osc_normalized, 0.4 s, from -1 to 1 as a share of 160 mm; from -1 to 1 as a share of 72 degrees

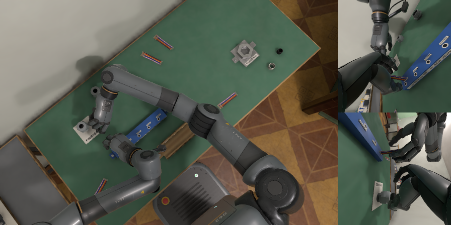R 612 86 74, 23 70 -68, -84 50 23, 19, tips 17 22 108, 26 71 110, 6 44 75, -13 40 66. L 472 71 73, 10 40 -91, -99 -5 -13, 41, tips 16 -18 124, 26 -75 125, 6 -76 125, -15 -75 121. Camera 317 -59 1057, 14 -11 -98, -62 -78 -1

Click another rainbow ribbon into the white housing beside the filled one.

[-0.007, 0.004, 0.023, -0.003, 0.007, -0.007, 0.61, 0.000, 0.000, 0.000, 0.000, 0.000, 0.000, 0.000, 0.000, 0.000, 0.000, 0.000, 0.000, 0.060, 0.061, 0.436, 0.000, 0.000, 0.000, 0.11, 0.000, 0.000, 0.000, 0.000, 0.000, 0.000, 0.000, 0.000, 0.000, 0.000, 0.000, 0.000]
